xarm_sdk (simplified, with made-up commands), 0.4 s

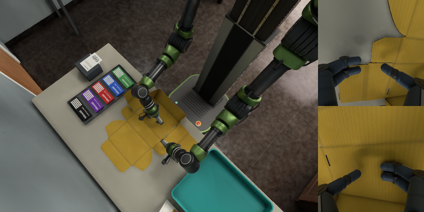R 503 -45 806, 3 20 -98, 1 -98 -20, 39, tips 0 -29 129, 12 27 130, -12 27 129. L 568 143 818, 0 -17 -98, 0 -98 17, 39, tips 0 29 129, 12 -28 131, -12 -28 130. Base. Camera 712 186 1943, -24 -23 -94, -72 69 2
right.set_servo_cartesian([503.4, -44.9, 806.4, -168.3, -2.0, 0.3])
right.set_gripper_position(261)
right.move_thumb(0.0, -29.1, 129.4)
right.move_index(11.5, 26.8, 129.7)
right.move_middle(-11.5, 26.7, 128.9)
left.set_servo_cartesian([568.2, 143.1, 818.3, 170.0, -0.2, -0.1])
left.set_gripper_position(265)
left.move_thumb(0.0, 28.7, 129.4)
left.move_index(11.5, -27.8, 130.5)
left.move_middle(-11.5, -27.7, 130.5)
base.move(0.0, 0.0, 0.0)

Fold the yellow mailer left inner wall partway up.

right.set_servo_cartesian([501.8, -44.1, 796.0, -168.1, -2.1, 0.2])
right.set_gripper_position(274)
right.move_thumb(0.0, -28.3, 129.4)
right.move_index(11.5, 28.7, 131.5)
right.move_middle(-11.5, 28.7, 131.5)
left.set_servo_cartesian([488.0, 205.9, 840.4, 170.0, 0.0, -0.1])
left.set_gripper_position(270)
left.move_thumb(0.0, 28.4, 129.4)
left.move_index(11.5, -28.6, 130.6)
left.move_middle(-11.5, -28.5, 130.9)
